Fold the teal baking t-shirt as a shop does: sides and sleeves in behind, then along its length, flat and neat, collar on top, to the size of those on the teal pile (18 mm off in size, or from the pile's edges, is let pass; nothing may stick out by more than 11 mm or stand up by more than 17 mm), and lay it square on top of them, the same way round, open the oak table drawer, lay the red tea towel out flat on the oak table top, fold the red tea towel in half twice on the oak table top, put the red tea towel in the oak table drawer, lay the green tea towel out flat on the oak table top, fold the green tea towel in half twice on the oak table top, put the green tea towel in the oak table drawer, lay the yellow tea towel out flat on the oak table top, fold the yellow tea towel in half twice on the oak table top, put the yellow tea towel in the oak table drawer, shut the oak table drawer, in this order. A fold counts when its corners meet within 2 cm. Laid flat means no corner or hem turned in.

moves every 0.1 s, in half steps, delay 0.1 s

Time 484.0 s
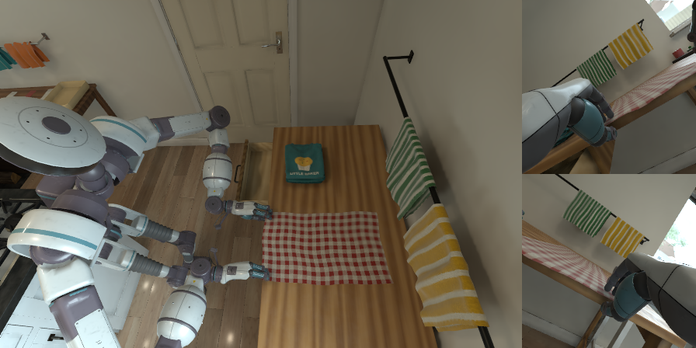C554 R467775317565576494575435492026t521535653i530581655m506581654e385710217 L470777385570571494429570507023t521464653i530421655m506421655e415714497

R503500499502500516500 L503500499500500512500
R500500500501500513500i500499500m500499500 L502500501500500512500t500499500i500501500m500501500
R500502500501500510500m500499500 L502502501501500513500
R503502499500500507500 L502504501501500510500t500499500
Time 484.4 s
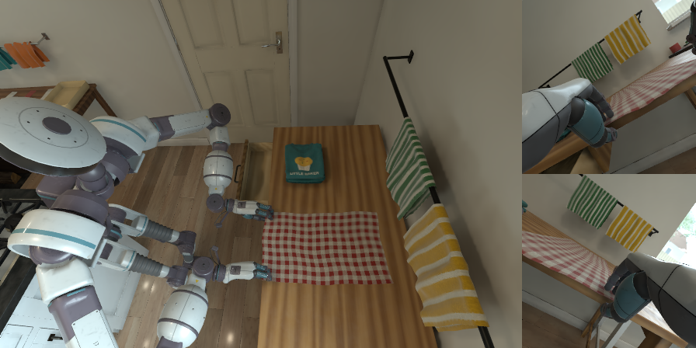C554 R468775317554584496583445492030t521533653i530583655m506584654e386706216 L470777385562578494422563507025t521464653i530419655m505419655e416711498

Li500502500
R500504500501500503500 Lm501502500
Rm500498500 Lm501503500
Li500503499
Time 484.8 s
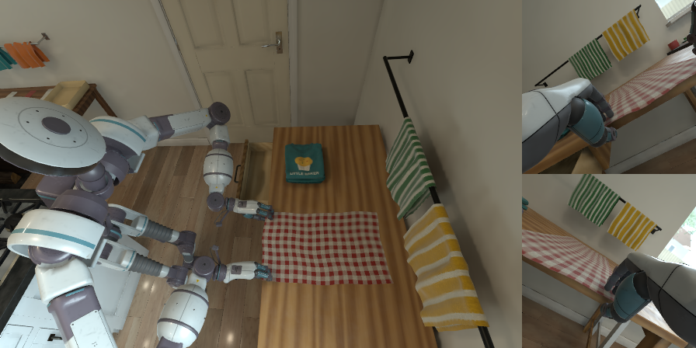C554 R467775317552585496585447492030t521533653i530583655m506584654e387706216 L470777385560580495421561507024t521464653i530419655m506419655e416711498

R500504500501500498500t500501500i500499500m500499500 L500506500500500500500t500498499i500504499m500501499
R498504499499500494500t501506499i500496499m500498499 L498506499500500496500t501494499i500506499m500502499
R496504500498500492500t501507499 L497506498500500493500t501494499
R494504501499500490500i500496499m500498499 L496506500500500493500
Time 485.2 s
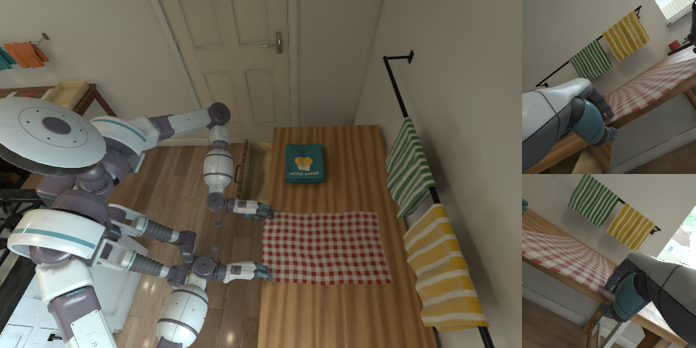C554 R467775317554584495584446492028t521534653i530582655m506584654e386706216 L470777385562579495422562507021t521462653i530420655m506419654e416712498

R493504500500500488500t500504499i500497499m500498500 L494506501500500493500t500496499i500506498m500502499
R493502500500500488500t499497501i500501501m500500501 L494506501500500493500t499503501i500502500m500501501
R494502501499500487500t499500501i500498501m500497501e500510504 L494504501500500493500t499501501i500501500m500504501
R494504501497500486500i500497501m500496501 L494504501498500492500
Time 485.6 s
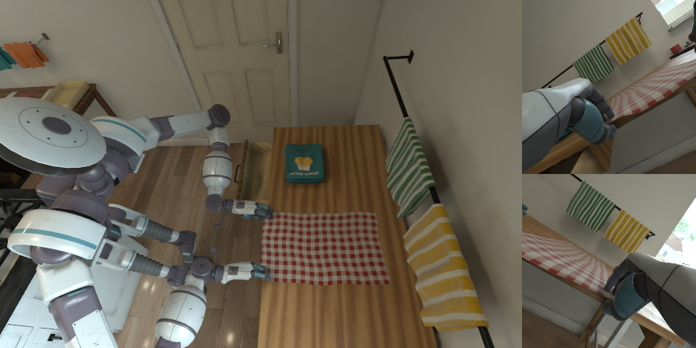C554 R466775317561579495578438492022t522539653i530580654m506582654e385710216 L469777385567574494426567507017t522458653i530422655m506421654e415714497

R494502501498500484500t500504500i500494500m500495500 L497504501499500490500i500504499m500501499e502508494
R493504500499500483500m500494500 L496506500499500490500t501494498i500508498m500503498
R493504500499502483500t501505499i500495499m500497499 L496504500499500490500
R493504500498502484500t500499500 L494504501499500490500t500494498m500503499
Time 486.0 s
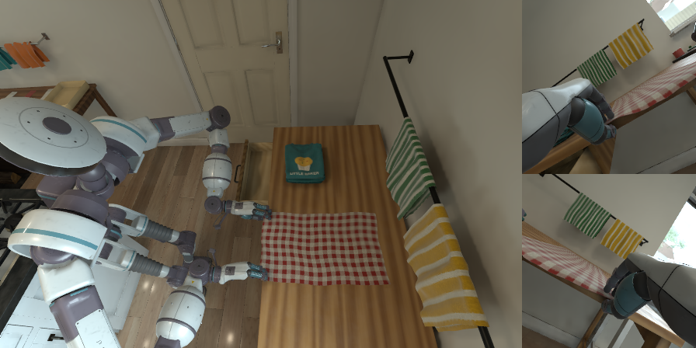C554 R465775317569572494572431493015t521541653i530577655m506577655e384712217 L469778385571570494430571506014t522457653i530424655m506423654e415716497

R496504500499500487500t500499500i500498499m500498499 L494504501500500493500t499502501i500499500m500501500
Rt500505499i500494498m500497499 Lt499505502i500501500m500499501
Rt501513496i500490497m500495498 Lt500498500i500505499m500501500
Rt502517495i500488496m500494498 Lt501488496i500511497m500505498
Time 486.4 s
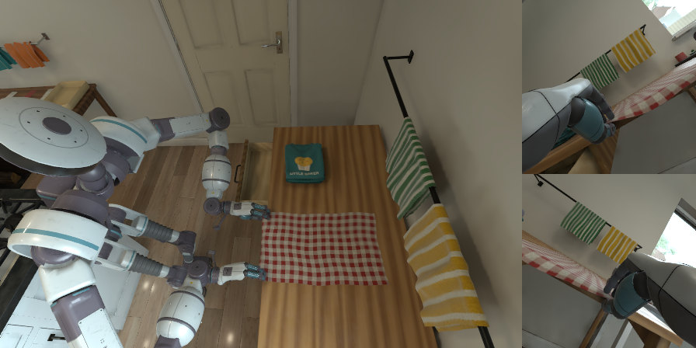C554 R464775317575566494565425494012t522542653i530574654m506575654e383715218 L468778385575566494434575506011t521456652i530425654m506424654e414717496

Lt502484495i500513496m500506498
Rt501509497i499490497m500496499 L501504498500500500500
Rt501508497
R500504500t501509497i499489497m501496499 L500506500t501490496i499510496m500505498
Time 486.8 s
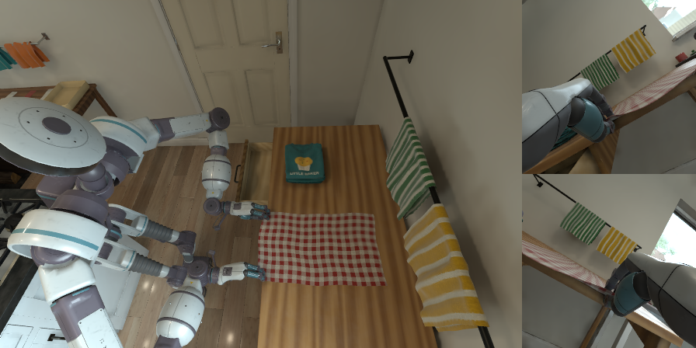C554 R464775317575565494565424494000t523552650i530571654m506572653e383715218 L468777385575566494434575506001t522449651i530429654m506426654e414717496

Rt501507498i500491497 Lt501492497i499510497
Rt500504499i500492498 Lt501493498i499509497m500505499
Rt500502500i500494498m500498500 Lt501494498i500508497
Rt500499500i500496499 Lt501495498m500504499
Rt500498501m499499500 Lt500496499i500507498
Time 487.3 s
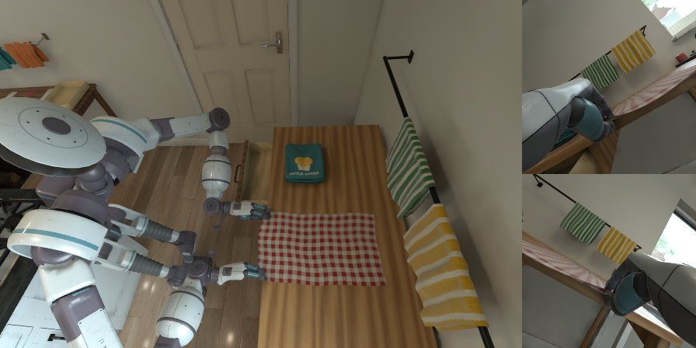C554 R464775317576565494565424494000t522551651i530571654m506571653e383715218 L468777385575566494435575506001t522449651i530429654m506426654e414717496

Rt499497501i500497499 Lt500497499i499506498m500503499
Rt499497501i500498499 Lt500498500i499506499
Rt500497501i500498500 Lt500498500i500505499
Ri500499500m500500501 Lt500499500m500502500
